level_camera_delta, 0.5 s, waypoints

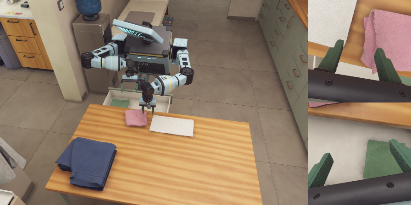R -193 1139 1314, -6 87 -49, -98 -16 -15, 98. L -45 1138 1089, 0 100 0, -99 0 11, 55. Base. Camera 2033, 0 69 72, 100 0 0

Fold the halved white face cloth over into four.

R500500500 L534539484498508488500 B500500500
